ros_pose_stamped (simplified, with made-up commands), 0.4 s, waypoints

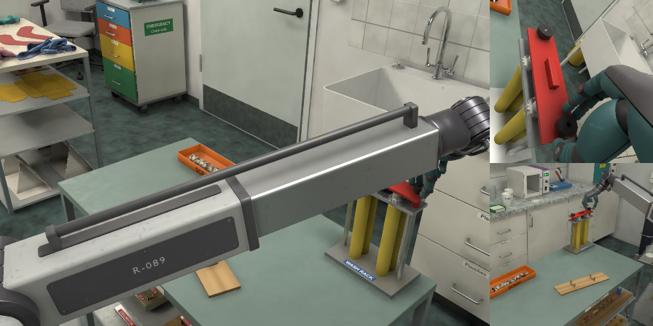R 853 77 275, 1 0 -100, 38 92 1, 33, tips 15 23 122, 24 71 123, 6 72 123, -8 31 78, -18 33 70. Base. Camera 147 -568 818, 37 79 -49, 91 -41 2
pose: {position: {x: 0.8531, y: 0.0766, z: 0.2755}, orientation: {x: 0.194, y: 0.981, z: 0.003, w: 0.005}}
gripper: {position: 0.0332}
thumb: {thumb_x: 0.0154, thumb_y: 0.0232, thumb_z: 0.1216}
index: {index_x: 0.0237, index_y: 0.0711, index_z: 0.1229}
middle: {middle_x: 0.0064, middle_y: 0.0716, middle_z: 0.1230}
ring: {ring_x: -0.0083, ring_y: 0.0312, ring_z: 0.0781}
little: {little_x: -0.0184, little_y: 0.0326, little_z: 0.0702}
base: {forward: 0.0000, left: 0.0000, turn_left: 0.000}

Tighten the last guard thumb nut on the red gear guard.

pose: {position: {x: 0.8523, y: 0.0768, z: 0.2752}, orientation: {x: 0.212, y: 0.977, z: 0.003, w: 0.004}}
gripper: {position: 0.0071}
thumb: {thumb_x: 0.0145, thumb_y: 0.0342, thumb_z: 0.1226}
index: {index_x: 0.0237, index_y: 0.0597, index_z: 0.1229}
middle: {middle_x: 0.0064, middle_y: 0.0645, middle_z: 0.1230}
ring: {ring_x: -0.0091, ring_y: 0.0308, ring_z: 0.0770}
little: {little_x: -0.0182, little_y: 0.0328, little_z: 0.0706}
base: {forward: 0.0000, left: 0.0001, turn_left: 0.000}
